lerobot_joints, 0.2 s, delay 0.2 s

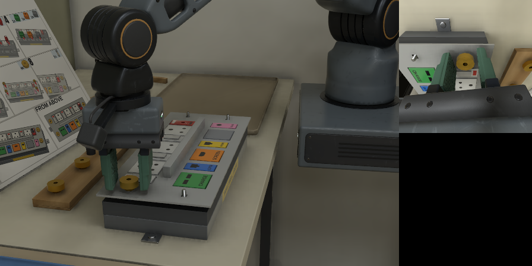R joints -55 55 60 0 65 -43, 404 487 75, -1 0 -100, 99 13 -1, 35. Torso joints 475. Base. Camera 190 1116 381, 17 -92 -35, -98 -18 -1
{"j1.pos": -54.7, "j2.pos": 54.6, "j3.pos": 60.2, "j4.pos": 0.5, "j5.pos": 65.3, "j6.pos": -43.0, "grip.pos": 37, "t1.pos": 475.2, "forward.pos": 0.0, "left.pos": 0.0, "turn_left.pos": 0.0}

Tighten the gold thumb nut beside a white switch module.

{"j1.pos": -54.7, "j2.pos": 54.8, "j3.pos": 59.8, "j4.pos": 0.2, "j5.pos": 65.8, "j6.pos": -97.6, "grip.pos": 37, "t1.pos": 475.3, "forward.pos": 0.1, "left.pos": 0.0, "turn_left.pos": 0.0}
